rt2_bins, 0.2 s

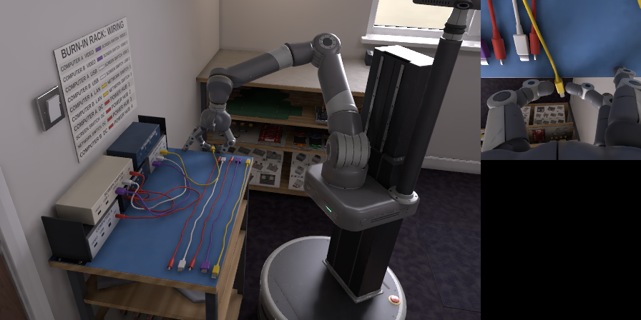R 395 -371 6, 9 -6 -99, 84 -53 11, 19, tips 0 -24 157, 30 102 173, 0 18 160, -30 100 174. Base. Camera 811 856 756, -34 -78 -52, -92 38 3

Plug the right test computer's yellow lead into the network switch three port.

0 128 128 128 128 128 128 219 128 131 128 128 133 124 128 128 128 128 135 123 128 128 128
